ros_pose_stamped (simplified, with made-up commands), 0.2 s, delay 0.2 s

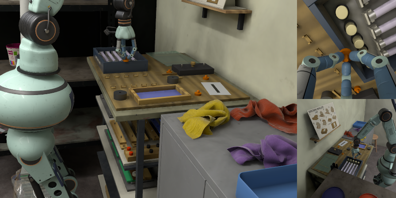R 376 161 91, 5 2 -100, 87 49 6, 12, tips 0 -14 145, 13 7 146, -12 7 146. Base. Camera -3 -1356 495, 29 88 -37, 95 -30 3
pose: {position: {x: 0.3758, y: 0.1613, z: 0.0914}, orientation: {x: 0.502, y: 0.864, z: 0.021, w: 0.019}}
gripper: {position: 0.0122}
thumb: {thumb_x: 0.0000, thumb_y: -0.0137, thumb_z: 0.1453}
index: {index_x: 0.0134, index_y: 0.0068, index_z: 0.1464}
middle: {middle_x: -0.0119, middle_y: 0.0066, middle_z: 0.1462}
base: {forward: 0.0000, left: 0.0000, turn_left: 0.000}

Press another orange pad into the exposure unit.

pose: {position: {x: 0.4078, y: 0.1058, z: 0.1055}, orientation: {x: 0.507, y: 0.861, z: 0.017, w: 0.016}}
gripper: {position: 0.0252}
thumb: {thumb_x: 0.0000, thumb_y: -0.0207, thumb_z: 0.1466}
index: {index_x: 0.0174, index_y: 0.0103, index_z: 0.1461}
middle: {middle_x: -0.0177, middle_y: 0.0102, middle_z: 0.1461}
